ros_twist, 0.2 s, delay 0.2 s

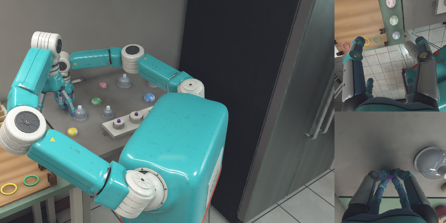R 609 -293 24, 1 -1 -100, -21 98 -1, 10, tips 0 -10 124, 11 0 125, 0 14 124, -12 0 125. L 412 76 301, 0 0 -100, 0 -100 0, 126, tips 0 73 123, 73 0 123, 0 -73 123, -73 0 123. Base. Camera -204 941 1023, 22 -79 -57, -94 -33 10

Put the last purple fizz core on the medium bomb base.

right_twist: {linear: {x: -0.074, y: -0.037, z: 0.085}, angular: {x: 0.00, y: 0.00, z: 0.00}}
right_gripper: {position: 0.000}
right_thumb: {thumb_x: 0.000, thumb_y: 0.007, thumb_z: -0.003}
right_index: {index_x: -0.008, index_y: 0.000, index_z: -0.006}
right_middle: {middle_x: 0.000, middle_y: -0.009, middle_z: -0.005}
right_ring: {ring_x: 0.009, ring_y: 0.000, ring_z: -0.006}
left_twist: {linear: {x: 0.000, y: 0.000, z: 0.000}, angular: {x: 0.00, y: 0.00, z: 0.00}}
left_gripper: {position: 0.126}
left_thumb: {thumb_x: 0.000, thumb_y: 0.000, thumb_z: 0.000}
left_index: {index_x: 0.000, index_y: 0.000, index_z: 0.000}
left_middle: {middle_x: 0.000, middle_y: 0.000, middle_z: 0.000}
left_ring: {ring_x: 0.000, ring_y: 0.000, ring_z: 0.000}
cmd_vel: {linear: {x: 0.000, y: 0.000}, angular: {z: 0.00}}
